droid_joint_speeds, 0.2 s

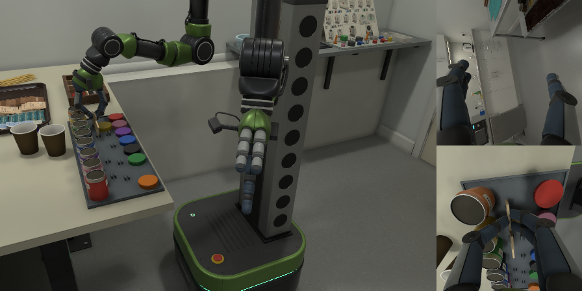R joints -17 -3 111 -11 -70 -163, 494 -115 801, 0 0 -100, -100 -1 0, 0, tips 0 -7 144, 12 7 146, -12 7 146. L joints 58 -9 134 0 -102 0, 323 599 952, 48 75 -46, -25 -38 -89, 126, tips 0 75 145, 12 -74 147, -12 -74 147. Torso joints 588. Base. Camera 573 1020 1306, -36 -79 -50, -91 41 3

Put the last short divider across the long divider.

[0.01, 0.12, 0.35, 0.03, -0.46, -0.10, 1.00, 0.000, 0.000, 0.000, 0.000, 0.000, 0.000, 0.000, 0.000, 0.000, 0.00, 0.00, 0.00, 0.00, 0.00, 0.00, 0.00, 0.000, 0.000, 0.000, 0.000, 0.000, 0.000, 0.000, 0.000, 0.000, 0.000, 0.000, 0.000, 0.00]
